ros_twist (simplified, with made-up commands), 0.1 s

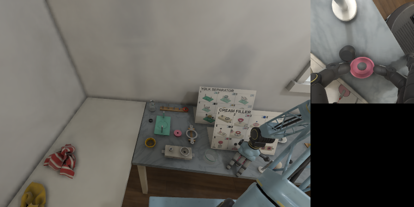R 467 -344 830, -2 1 -100, -69 72 2, 50, tips 0 -39 162, 30 108 169, 0 35 162, -30 109 169. Base. Camera 23 206 1736, 73 2 -68, 3 -100 0

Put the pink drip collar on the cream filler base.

twist: {linear: {x: -0.004, y: 0.000, z: 0.031}, angular: {x: 0.00, y: 0.00, z: 0.00}}
gripper: {position: 0.032}
thumb: {thumb_x: 0.000, thumb_y: 0.000, thumb_z: 0.000}
index: {index_x: 0.000, index_y: -0.024, index_z: 0.015}
middle: {middle_x: 0.000, middle_y: 0.000, middle_z: 0.000}
ring: {ring_x: 0.000, ring_y: -0.015, ring_z: 0.007}
cmd_vel: {linear: {x: 0.000, y: 0.000}, angular: {z: 0.00}}
